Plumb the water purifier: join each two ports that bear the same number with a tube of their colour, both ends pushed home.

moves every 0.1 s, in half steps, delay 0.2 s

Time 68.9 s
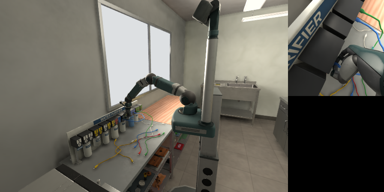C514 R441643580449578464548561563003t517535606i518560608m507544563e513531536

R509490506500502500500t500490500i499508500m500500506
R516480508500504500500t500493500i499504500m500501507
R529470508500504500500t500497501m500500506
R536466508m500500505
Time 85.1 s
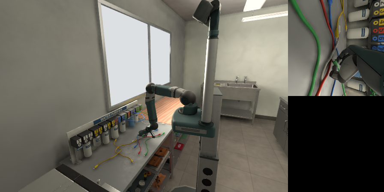C514 R490684570501578563400500501004t518533606i518561607m506543574e512553544

R500500500488508501500t500504499m500500497
R499500498478516501500t499502499i500497499m500500497
R498500497474520502500t499501500i500498500m500500497
R495500496470524503500i500499500m500500497
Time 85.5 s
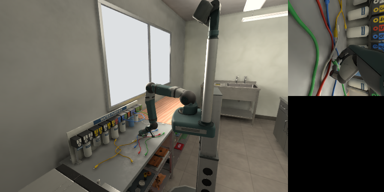C514 R490684570503581559400500505002t518535605i518559607m506543570e513552544

R494500495471526505500t501500500m500501498
R494500495472526506500i500500499m500501500
R494500492472528506500t500499500m500500502
R493502490473528508500m500500503
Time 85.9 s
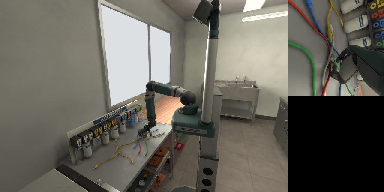C514 R489685568509592538403500524003t518534606i518560608m507544567e514547544

R493502490475528509500m500499503
R493500490477530510500m500500503
R493500490479530511500i500500501
R492502493479530511500
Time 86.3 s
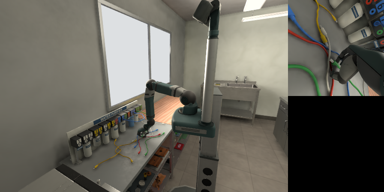C514 R488685565509598518410500544004t517533606i518560607m507543570e514545544

R492502493480530513500t501500500m500500501
R494502492481532515500
R496502491481532515500m500500501
R497502492482530516500
